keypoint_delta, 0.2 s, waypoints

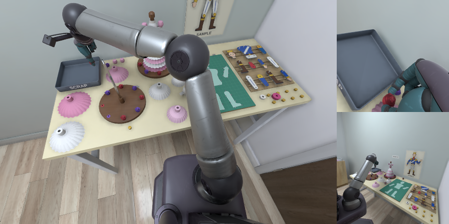R -346 414 516, 0 100 0, -65 0 76, 10, tips 15 28 124, 16 62 125, 6 44 66, -10 41 59, -22 41 54. Base. Camera 547, 0 86 52, 100 0 0

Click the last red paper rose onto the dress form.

R494509434494500507507500492t500506499i501495499m500500500r500500500l500500500 B500500500
